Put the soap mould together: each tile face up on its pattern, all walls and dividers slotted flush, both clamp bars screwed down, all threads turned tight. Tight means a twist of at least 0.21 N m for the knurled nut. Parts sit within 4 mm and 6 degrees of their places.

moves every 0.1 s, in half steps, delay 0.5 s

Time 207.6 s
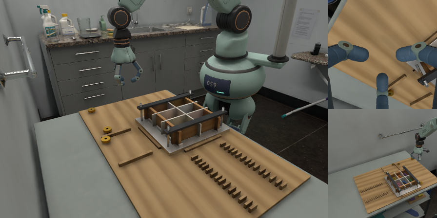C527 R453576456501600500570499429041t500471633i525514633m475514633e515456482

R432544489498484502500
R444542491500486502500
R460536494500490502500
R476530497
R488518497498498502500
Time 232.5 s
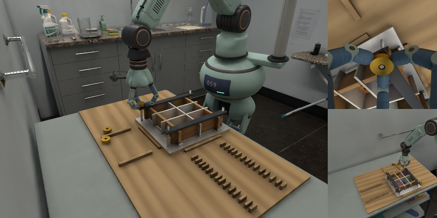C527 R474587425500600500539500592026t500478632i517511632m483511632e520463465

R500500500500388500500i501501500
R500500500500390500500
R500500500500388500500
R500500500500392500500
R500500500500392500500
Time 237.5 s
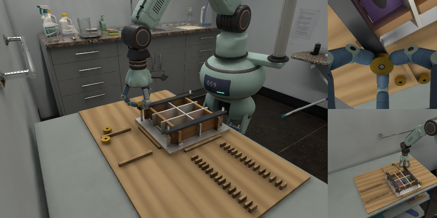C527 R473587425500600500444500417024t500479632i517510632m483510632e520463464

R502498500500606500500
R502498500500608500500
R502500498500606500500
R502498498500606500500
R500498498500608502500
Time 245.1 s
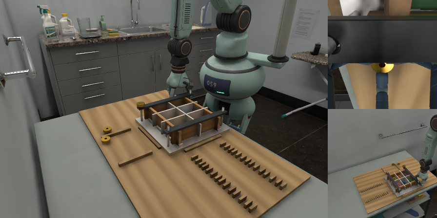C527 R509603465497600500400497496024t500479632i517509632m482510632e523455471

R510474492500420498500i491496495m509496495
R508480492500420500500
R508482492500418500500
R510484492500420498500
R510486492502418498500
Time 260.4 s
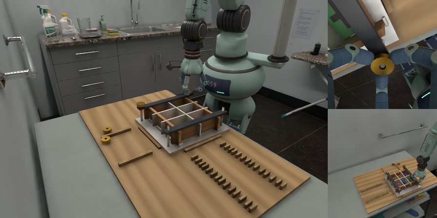C527 R523587455499600500543500590026t500479631i518509632m481510632e541442476

R500500500500390498500t500499501m499502501
R500500500500390498500i501501500
R500502500500390500500t500499501
R500502500500390500500
R500500500500390500500
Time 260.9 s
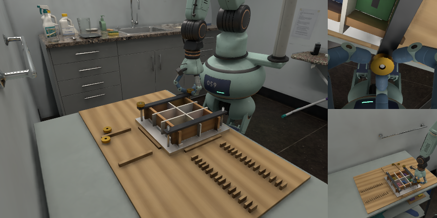C527 R523587455499600500452500588033t500475631i522511632m478511632e541442476

R500500500500390500500
R500500500500392500500
R500500500500388500500
R500500500500390500500
R500500500500390500500
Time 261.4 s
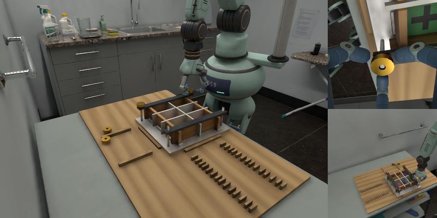C527 R523587455500600500400500503037t500474633i523513632m478513633e541442475

R500500500500390500500
R500500500500388500500
R500500500500390500500
R500500500500390500500
R500500500500390500500
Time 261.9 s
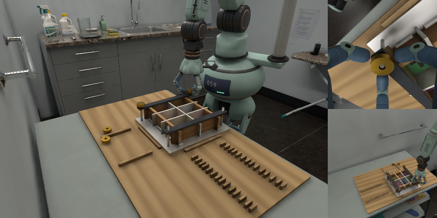C527 R523587455499600500448499415037t500473633i523513632m478513633e541442475

R500500500500390500500
R500500500500390500500
R498500500500390500500
R498500500500390500500
R500500500500390500500
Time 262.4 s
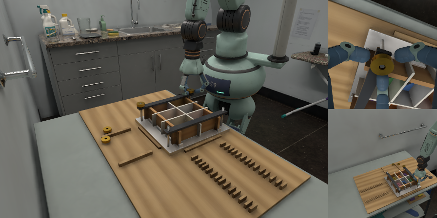C527 R523587455500600499547500412037t500473633i523513632m478513633e541442476

R500500500500392500500
R500500500500396500500
R500500500500434500500
hold
hold
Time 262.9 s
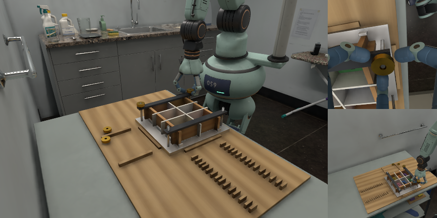C527 R523587455500600500600500497037t500473633i523513632m478513633e541442475

hold
R500500500500502500500t500506500i496498500m504497500
R500500500500504500500
R500500500500508500500i496498500m504497500
R500500500500514500500t500503500i496498500m504498500
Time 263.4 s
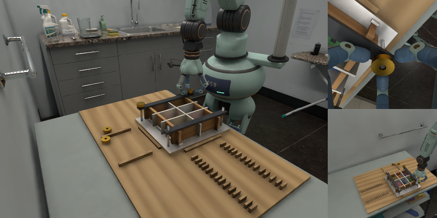C527 R523587455500600500579500562037t500473633i523513632m478513633e541442475

R500500500500524500500t500503500i496498500m500500499
R500500500500540500500t500498500i499500500m501499500
R500502500500568500500t500500498i497499498m504497497
R500502500500592500500t500503497i494497496m507495496
R500500500500604500500m507495496
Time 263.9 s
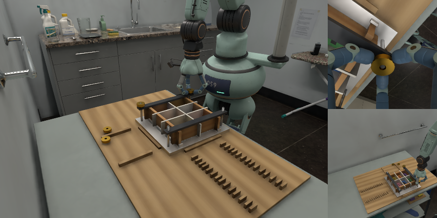C527 R523587455500600500581500558028t500479633i520511632m481511633e541442475

R500500500500606500500t500505497i493497496
R500500500500608500500i492497496m507495496
R500500500502608500500t500505497i492496495
R500498500502608500500
R500498500500608500500
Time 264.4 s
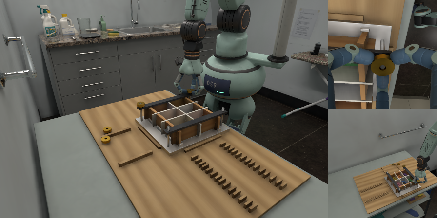C527 R523587455500600500600500501025t500479632i518510632m483510632e541442475

R500500500500606500500
R500500500500608500500
R500498500500608500500
R500498500500606500500
R500500500500606500500
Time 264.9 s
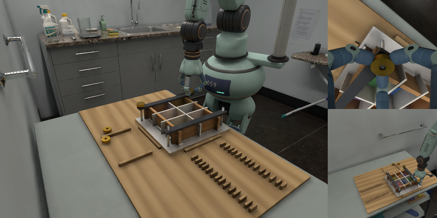C527 R523587455500600500554500416024t500479632i518509632m483510632e541442475

R500500500500608500500
R500498500500606500500
R500498500500608500500
R500500500500606500500
R500500500500606500500
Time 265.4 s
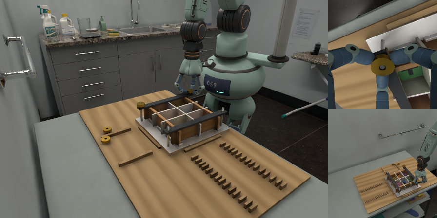C527 R523588455500600500457500410024t500479632i518509632m483510632e541442475

R500498500500608500500m506494496
R500498500500606500500
R500500500500606500500
R500500500500608500500
R500498500500608500500
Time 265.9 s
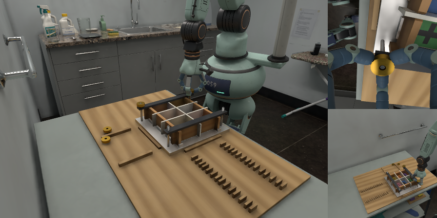C527 R523588455500600500401500489024t500479632i518509631m483510632e541442475

R500500500500608500500
R500500500500608500500
R500498500500608500500
R500500500502608500500
R500500500502600500500
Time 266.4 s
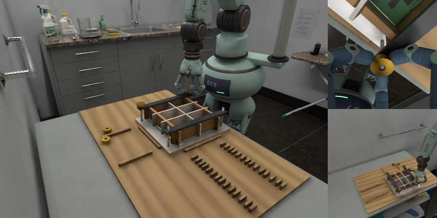C527 R523588455500600500438500578024t500479632i517509631m483509632e541442475

R500498500500562502500
R498498500500524502500
R500500500500504500500t500504498i494497497m505496497
Rt500503499i496498498m504496498
hold
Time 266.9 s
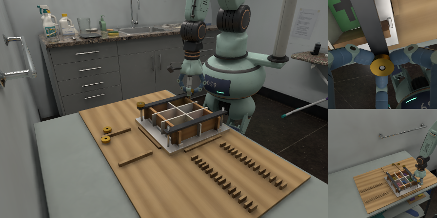C527 R523588455500600500533500594024t500479632i517509631m483509632e540442475

Ri497498498m503497498
R498500500500496500500t500501499i499499499m501499499
R498500500500486500500t500499500i501500500m499501500
R500500500500452500500t500497500i503502500m498501500
R500500500500416500500t500495500i504502500m497502500
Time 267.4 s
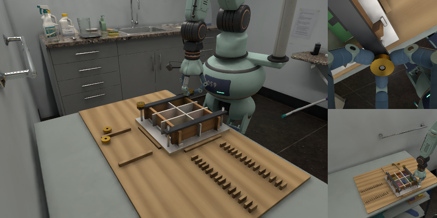C527 R523588455500600500550500586024t500479632i517509632m482509632e541442475

R500500500500400500500t500496500
R500500500500398500500
R500500500500396500500i501501500m498502500
R500500500500398500500i501501500
R500500500500398500500i501502500
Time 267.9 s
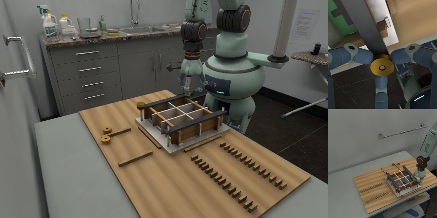C527 R523588455500600500526500597029t500477632i519510632m480510633e541442475

R500498500500398498500
R500498500500396498500m500501500
R500500500500396500500
R502500500500398500500
R502500500500396500500i500500501
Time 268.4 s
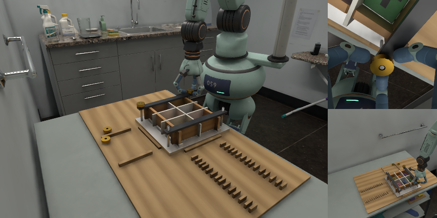C527 R523588455499600500435500576036t500474632i522512632m477512633e541442475

R500500500500396500500
R500500500500396500500
R500500500500398500500
R500500500500396500500
R500500500500394500500
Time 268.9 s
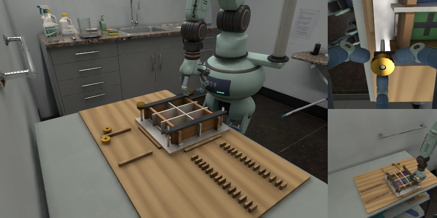C527 R523587455500600500401500489037t500474632i523513632m477513633e541442475

R500500500500398500500
R500500500500396500500
R500500500500396500500
R500500500502396500500
R500500500502398500500
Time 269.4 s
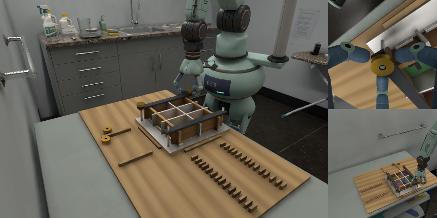C527 R523587455499600500454499411037t500474632i523513633m477513633e541442475

R500500500500398500500
R498500500500396500500
R500498500500398500500
R500498500500396500500
R500500500500394500500
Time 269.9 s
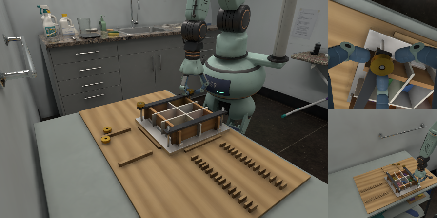C527 R523587455499600500547500412037t500474632i523513633m477513633e541442475

R500500500500396500500
R500500500500398500500
R500500500500406500500
R500500500500440500500
hold
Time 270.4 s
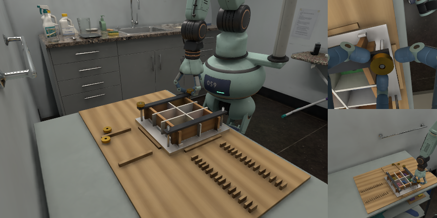C527 R523587455499600500600501491037t500474632i523513633m477513633e541442475

hold
hold
R500500500500502500500t500505501i495497500m504497500
R500500500500504500500
R500500500500508500500m504497500
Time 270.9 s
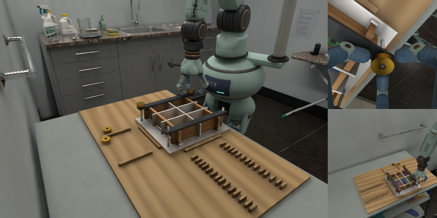C527 R523587455499600500579501561037t500474632i523513633m477513633e541442475

R500500500500514500500t500503500i495497500m505498500
R500500500500526500500t500503500i499499500m505498500
R500500500500540500500t500501499i500500499m500500499
R500500500500566500500t500501498i496498497m503497497
R500502500500592500500t500503497i492496495m506495495
R500500500500604500500t500504497m507495496
